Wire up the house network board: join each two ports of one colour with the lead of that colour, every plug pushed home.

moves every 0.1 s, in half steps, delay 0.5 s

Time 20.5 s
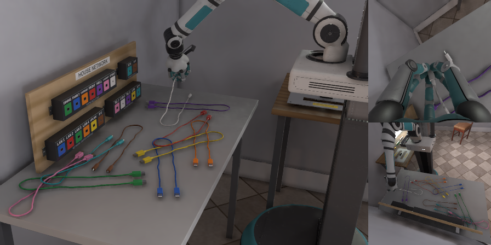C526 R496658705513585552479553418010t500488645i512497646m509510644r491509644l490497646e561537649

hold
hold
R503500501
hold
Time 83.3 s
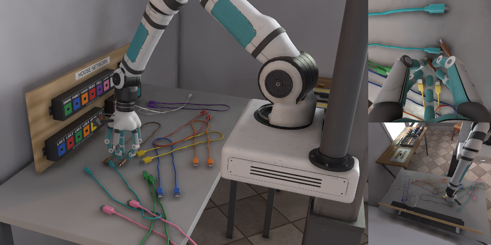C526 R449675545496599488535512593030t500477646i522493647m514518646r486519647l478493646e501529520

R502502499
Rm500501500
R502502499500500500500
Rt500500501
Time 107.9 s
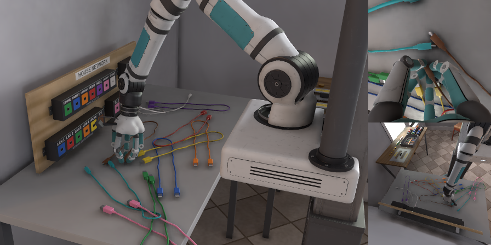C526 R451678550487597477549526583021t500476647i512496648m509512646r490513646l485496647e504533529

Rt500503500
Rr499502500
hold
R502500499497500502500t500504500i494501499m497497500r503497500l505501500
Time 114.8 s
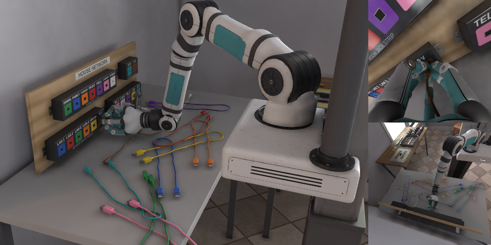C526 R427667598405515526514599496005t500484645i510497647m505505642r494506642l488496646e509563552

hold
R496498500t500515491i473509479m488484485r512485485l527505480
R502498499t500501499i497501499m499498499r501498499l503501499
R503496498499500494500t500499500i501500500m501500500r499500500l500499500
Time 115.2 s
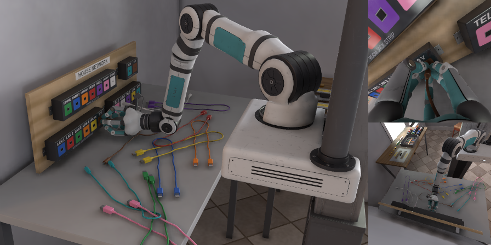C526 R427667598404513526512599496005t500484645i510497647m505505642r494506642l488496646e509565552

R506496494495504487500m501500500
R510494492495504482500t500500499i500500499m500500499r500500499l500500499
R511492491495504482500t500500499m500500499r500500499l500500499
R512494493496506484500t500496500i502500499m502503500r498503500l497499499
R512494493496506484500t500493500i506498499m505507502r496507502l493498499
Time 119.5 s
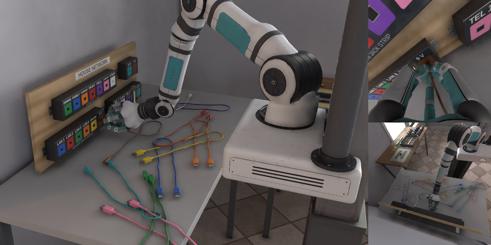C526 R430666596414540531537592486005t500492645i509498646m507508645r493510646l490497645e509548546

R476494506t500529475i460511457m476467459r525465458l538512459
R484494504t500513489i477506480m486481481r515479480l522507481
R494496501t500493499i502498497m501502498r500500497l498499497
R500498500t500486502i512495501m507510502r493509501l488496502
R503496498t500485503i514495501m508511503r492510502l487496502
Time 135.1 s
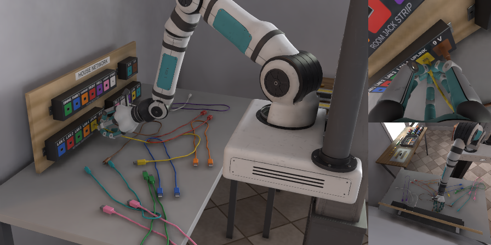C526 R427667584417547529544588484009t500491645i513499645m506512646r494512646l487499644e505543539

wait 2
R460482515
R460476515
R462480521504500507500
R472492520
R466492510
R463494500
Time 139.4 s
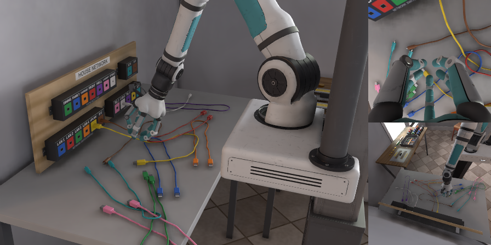C526 R463660555463593499593537505030t500477646i522493647m514519647r487518647l478493647e521513520

R504512500
hold
hold
hold
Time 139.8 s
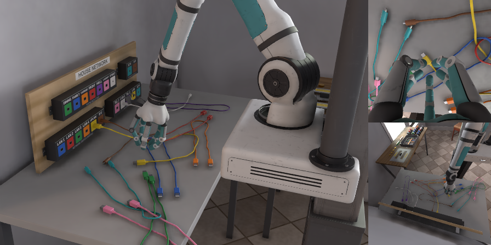C526 R469666547479598497596521518030t500477646i522493647m514519647r487518647l478493647e518514519

hold
R491514496
R482528492500502500500
R482534492499502498500
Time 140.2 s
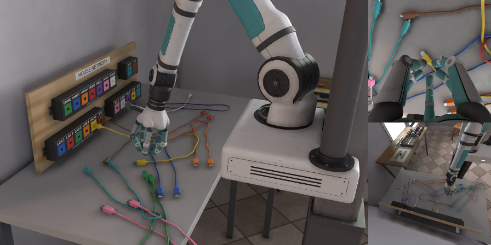C526 R469668547480598497596521519030t500477646i522493647m514519647r487518647l478493647e517515520

R484530495501500497500
R492524498500500496500
R497518499500500496500
R502512499
R502506499
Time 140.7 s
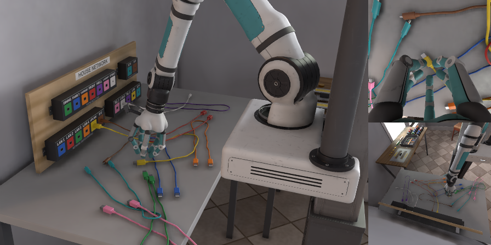C526 R467672546480598497596520518030t500477646i522493647m514519647r487518647l478493647e512519521

hold
Rt500501501
hold
hold
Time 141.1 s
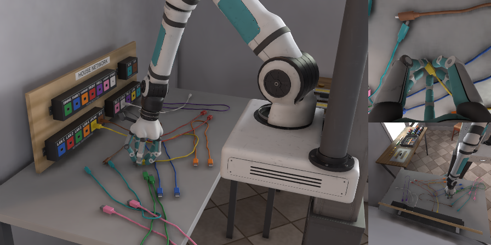C526 R465678546483599496597517518030t500477646i522493647m514519647r487518647l478493647e509523522

Rt500501500
R504502500i496501500m497497500r503497500l503501500
R509502500i495502500m497496500r503496500l505502500
Rm497496500r503495500
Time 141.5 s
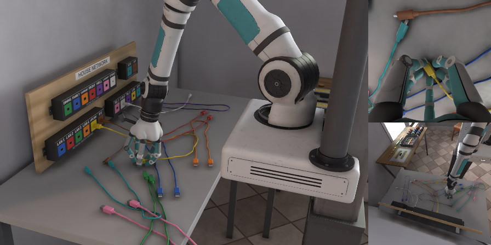C526 R465678546483598497597517518030t500477647i522493647m514519647r487518647l478493647e509523522

Ri495502500m500500499r500500499l505502500
R504504500i495502500l505502500
Ri495502500l505502500
Ri494502500l505502500
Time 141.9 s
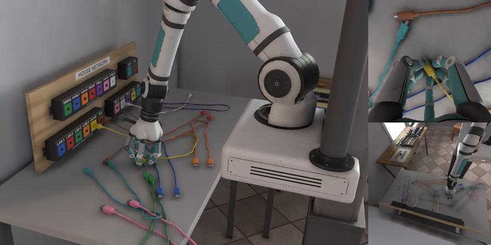C526 R465678546483598497597518518029t500477647i521493647m513518647r487518647l479493647e509523523

R504502500500500500500i498500499l502500499
R506494499500500504500t500512494i486504491m492489493r508489493l514504491
R507486501499500510500t500521488i473508479m484479484r516478483l526508480
R510476501497500515500t500526483i465510470m480472475r521472475l534510471
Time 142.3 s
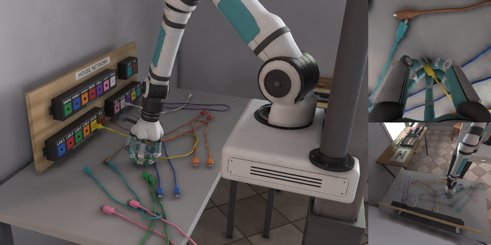C526 R465678546482598497597518518028t500476647i515495647m513517646r488517647l484495647e509523523

R512470500496500518500t500521487i467511472m481475477
R510472501496500518500m481476478r519475478
R508476502498500513500t500521486m481478479r518476479l532511473
R505486502499500507500i467511472r517476479
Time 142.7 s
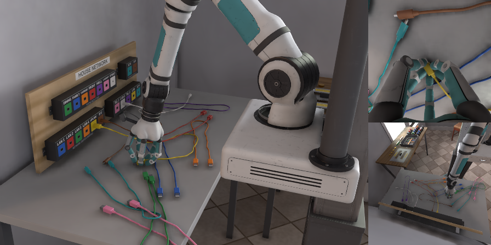C526 R465677546480598496596520518023t500480646i514496647m511515645r489515645l486496647e511522523

hold
hold
hold
hold
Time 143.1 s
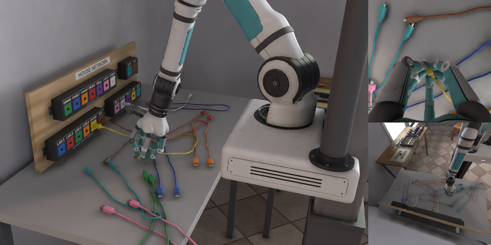C526 R467671546468595494593533517018t500482645i513496646m511512644r490513644l487495646e516518523

R503460501t500525483i464512467m479475476r520473475l536512468
R501422502t500527480i462512463m478472472r521471471l538512464
R503394501i461513462m478472471l538512463
R503386505
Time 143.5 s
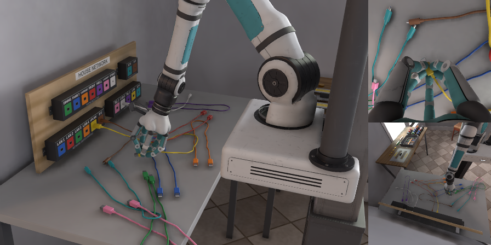C526 R467670546466594494592534517018t500482645i513496646m511512644r490513644l487495646e517517523

R504390532498504501500t500528479
R505408563497510504500
R507444595498514505500
R510476613499514507500
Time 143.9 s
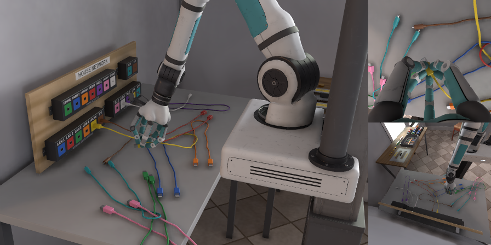C526 R467656546466594494592535517017t500482645i513496646m511512644r490513644l487495646e525509516

R511494622499516507500
R510498625499518507500
R509500623500518509500
R511500622502516508500
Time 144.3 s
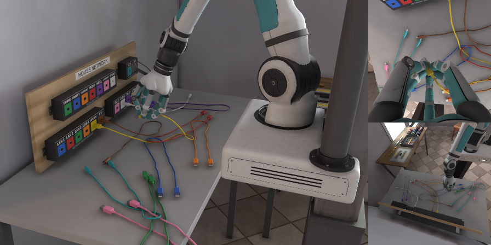C526 R468637559463593496592537511017t500482645i513496646m511512643r490513644l487496646e535503511

R512498621502516508500
R511498622502518508500
R510498620502518508500
R510498620502518508500
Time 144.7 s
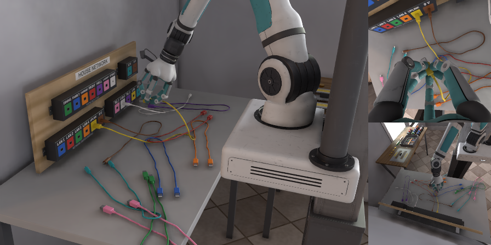C526 R469636586458591500591542499017t500482645i513496646m511512643r490513644l487496646e535509524

R511498619502518508500i461512462m478473472l539511463
R511498619505518509500
R509504619505516509500
R503518613504516507500
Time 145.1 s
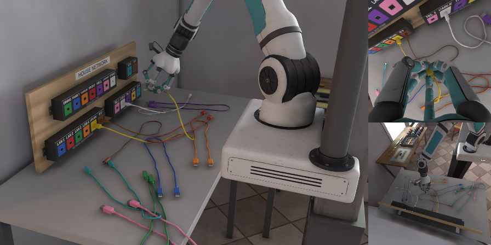C526 R471637613453588506587547488017t500482645i513496646m511512643r490513644l487496646e535518537

R492550593503514505500
R480582566503510505500
R468602541t500529478r520471472
R459602521
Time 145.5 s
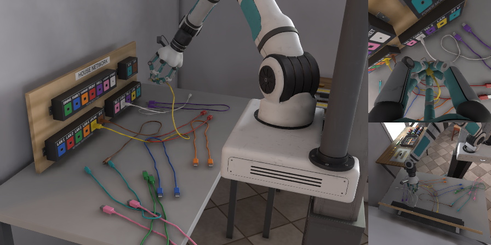C526 R473637640449585513582552478017t500482645i513496646m510512643r490513644l487495646e535531550

R452578513
R449548512
R459522509
R472510504
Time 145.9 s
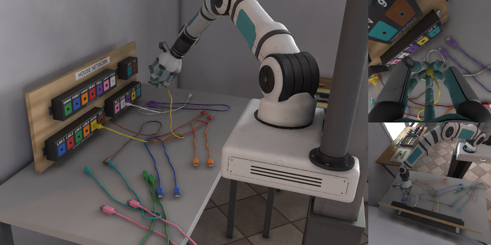C526 R469653657448584517579555472017t500482645i513496646m510512643r490512644l487495646e533553561

R486500503
R496498500
hold
hold
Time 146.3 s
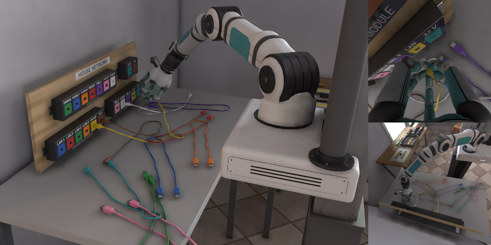C526 R459666660448583518579555473017t500482645i513496646m510512643r490512644l487495646e527570563

Rt500529477i461511461m478473473r519471472l539510462
hold
hold
hold
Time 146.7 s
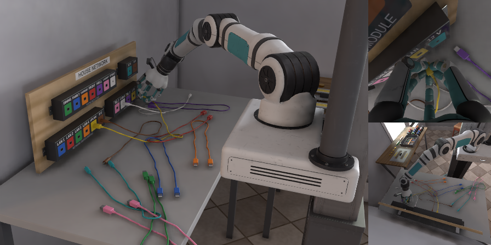C526 R457666661448583518579555473017t500482645i513496646m510512643r490512644l487495646e527573564

hold
R501496497
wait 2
R492496498
R486496499501498502500i461511462m478474474r520472473
R487496501
R492496502
R493498499
R493496499
R493496499501500497500
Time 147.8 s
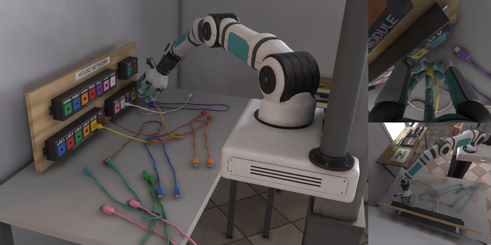C526 R456666661447583518579555473017t500482645i512495646m510512643r490512644l487495646e526574563

R491494500500500496500
R489494501497500495500
R488494502497500495500t500530476r519471474
R489496501
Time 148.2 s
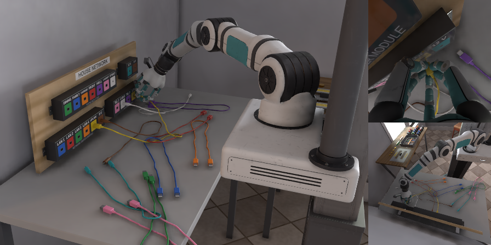C526 R454666662447583518579556474017t500482645i512496646m510512643r490512644l487495646e525577563

R491496500501500497500
R491496500
Rt500526480i461513462m477471469r523470468l538513462
hold
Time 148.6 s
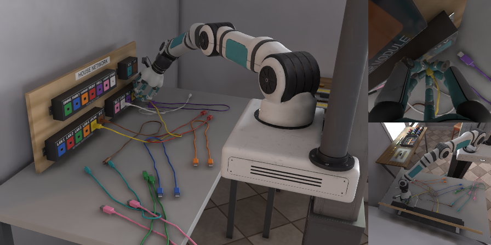C526 R453666662450585516581552473017t500482644i512496646m510512644r490513644l487495646e524584563

hold
R496496497t500514492i477507484m487483487r512482487l522507484
R501498497501502502500t500500501i499500500m499500500r500499500l500499500
R503500496504500511500t500499500i501500500m500501500r499500500
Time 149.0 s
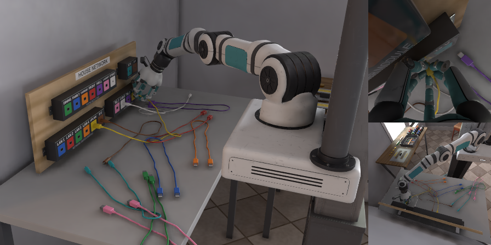C526 R452666663451586516581551473018t500483644i512496646m510513644r490513644l487496646e524587563

R506500494508500523500l500500499
R508502493510502531500t500498499i500500499m500500499r500500499l500500499
R510504492512502534500t500498500i500500499
R510504494513502536500t500499500
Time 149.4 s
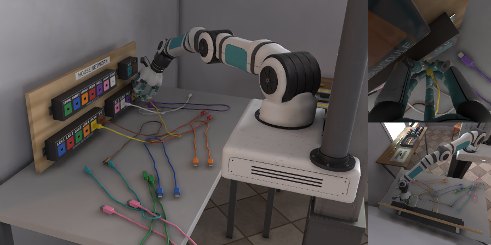C526 R453666663450585517581552473019t500482644i513496647m511513644r490514644l487496646e524583563

R510504494513502536500t500501500i499500499m500501500
R512504493513502536500t500502500
R512502493513502536500
R509500495510500526500m499499500
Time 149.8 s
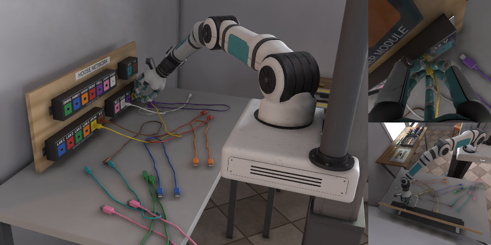C526 R453666662434572522568570477021t500480644i516496647m512514644r489514644l485495646e528573564

R503498498505500513500i498500499
hold
Ri499500500
Rt500497502i501499501m502505503r497505503l499499501
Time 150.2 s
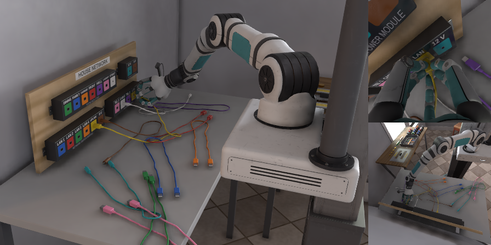C526 R455667661418549529547587484021t500482644i516495646m512515644r489514644l485495646e532574566

Rt500499503m500502503r499502503
Rt500501502m499501502r500500502
Rt500504501m498497501r502497501
Rt500505500m497496500r503496500
Rt500505500m497496500r503496500
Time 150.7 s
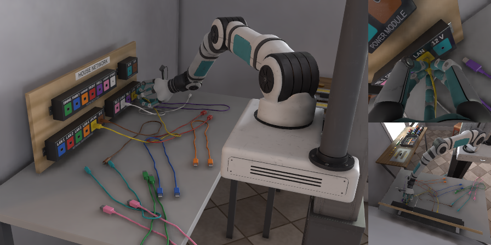C526 R455667661415544530542590485021t500482645i515495646m511514644r488515644l484495646e533576566

Rt500506500m497496500r504496500
Rt500500499m497496500r504496500
Rt500499499m497495500r504496500
Rt500503499i499501499m499498499r501498499l502501499
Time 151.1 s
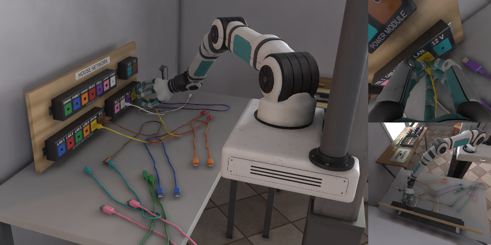C526 R455667661415544530542590485019t500483647i516495647m510514647r489515647l484495647e533576566

Rt500510497i491503496m495493495r505493495l509503496
hold
hold
R499498498t500509495i492502495m495493495r505493495l509502495
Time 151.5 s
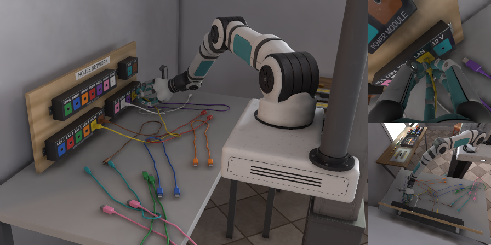C526 R455667661415544530542590485013t500484647i516495647m508511648r492511647l484495647e533576566

R497496499t500510495i490502495m495491495r506492495l510502495
R494494501t500511494i489503494m494490494r506491494l511503494
R489494501t500511494i488503494m493489493r507489493l512503493
R483494503t500512494i487503493m493488492r507488492l513503493
R476492506t500512493i486503492m492487491r508487491l514503492
R468490509t500513492i485503491m492486490r509486490l515503491
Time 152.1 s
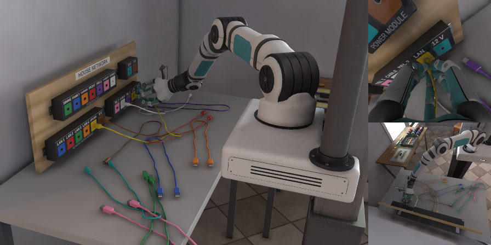C526 R455667661415544530541590485008t500487647i513496646m506510646r493510646l486496646e533576566

R462490510t500514492i484504490m491485489r509485489l516503490
R465488508
R465490508i484503490l517503490
Rt500514492i483503489m490483489r510483488l518503489
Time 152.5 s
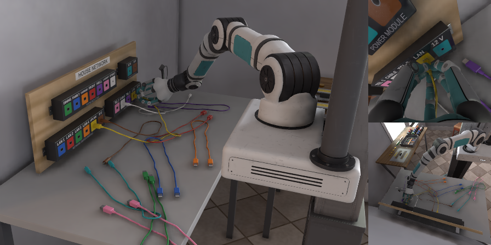C526 R454666662416545530542590485008t500488647i513497646m506510646r494511646l486497646e533577566

Rt500515491i482503488m490481488r511482487l520503488
Ri481504488m489480487r512481487l521503487
Rt500516490i480504487m489480486r512480486l522503486
Rt500517489i479504486m488479485r513479485l523504485
